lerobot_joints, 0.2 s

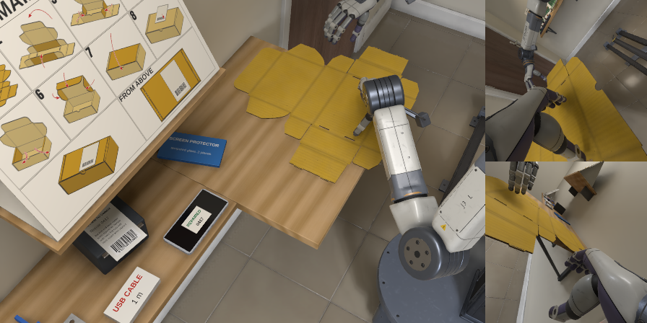R joints 29 38 -29 61 109 -66 -89, 575 -256 799, 14 40 -91, 31 85 42, 80, tips 15 -1 124, 21 94 125, 4 94 125, -12 95 122, -27 94 107. L joints 7 26 -35 125 41 -73 -42, 388 39 854, 28 -1 -96, -9 100 -4, 96, tips 15 10 124, 21 -103 125, 4 -104 125, -13 -105 122, -28 -102 104. Torso joints 737. Base. Camera 177 942 1809, 32 -52 -79, -85 -52 0
{"right_j1.pos": 28.9, "right_j2.pos": 37.8, "right_j3.pos": -28.8, "right_j4.pos": 61.5, "right_j5.pos": 109.3, "right_j6.pos": -65.6, "right_j7.pos": -88.7, "right_grip.pos": 84, "right_thumb_x.pos": 15.0, "right_thumb_y.pos": -1.0, "right_thumb_z.pos": 124.2, "right_index_x.pos": 21.1, "right_index_y.pos": 94.5, "right_index_z.pos": 125.2, "right_middle_x.pos": 4.0, "right_middle_y.pos": 94.4, "right_middle_z.pos": 125.3, "right_ring_x.pos": -12.5, "right_ring_y.pos": 94.9, "right_ring_z.pos": 121.6, "right_little_x.pos": -27.2, "right_little_y.pos": 93.5, "right_little_z.pos": 107.3, "left_j1.pos": 7.5, "left_j2.pos": 25.7, "left_j3.pos": -35.1, "left_j4.pos": 124.8, "left_j5.pos": 40.5, "left_j6.pos": -73.0, "left_j7.pos": -42.2, "left_grip.pos": 100, "left_thumb_x.pos": 15.2, "left_thumb_y.pos": 10.3, "left_thumb_z.pos": 123.6, "left_index_x.pos": 21.1, "left_index_y.pos": -102.7, "left_index_z.pos": 125.3, "left_middle_x.pos": 4.1, "left_middle_y.pos": -104.5, "left_middle_z.pos": 125.3, "left_ring_x.pos": -12.6, "left_ring_y.pos": -104.8, "left_ring_z.pos": 121.7, "left_little_x.pos": -27.9, "left_little_y.pos": -101.6, "left_little_z.pos": 103.8, "t1.pos": 737.2, "forward.pos": 0.0, "left.pos": 0.0, "turn_left.pos": 0.0}

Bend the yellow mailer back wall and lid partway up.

{"right_j1.pos": 33.8, "right_j2.pos": 31.6, "right_j3.pos": -28.8, "right_j4.pos": 43.7, "right_j5.pos": 108.8, "right_j6.pos": -69.1, "right_j7.pos": -100.2, "right_grip.pos": 84, "right_thumb_x.pos": 14.9, "right_thumb_y.pos": -1.2, "right_thumb_z.pos": 124.2, "right_index_x.pos": 21.0, "right_index_y.pos": 93.8, "right_index_z.pos": 125.1, "right_middle_x.pos": 4.0, "right_middle_y.pos": 94.1, "right_middle_z.pos": 125.3, "right_ring_x.pos": -12.5, "right_ring_y.pos": 94.7, "right_ring_z.pos": 121.6, "right_little_x.pos": -27.1, "right_little_y.pos": 93.5, "right_little_z.pos": 107.3, "left_j1.pos": 9.3, "left_j2.pos": 24.6, "left_j3.pos": -37.7, "left_j4.pos": 123.5, "left_j5.pos": 39.7, "left_j6.pos": -73.0, "left_j7.pos": -44.6, "left_grip.pos": 100, "left_thumb_x.pos": 15.2, "left_thumb_y.pos": 10.3, "left_thumb_z.pos": 123.6, "left_index_x.pos": 21.1, "left_index_y.pos": -103.9, "left_index_z.pos": 125.1, "left_middle_x.pos": 4.1, "left_middle_y.pos": -104.3, "left_middle_z.pos": 125.3, "left_ring_x.pos": -12.5, "left_ring_y.pos": -104.8, "left_ring_z.pos": 121.7, "left_little_x.pos": -28.1, "left_little_y.pos": -103.5, "left_little_z.pos": 103.3, "t1.pos": 737.2, "forward.pos": 0.0, "left.pos": -0.1, "turn_left.pos": 0.0}
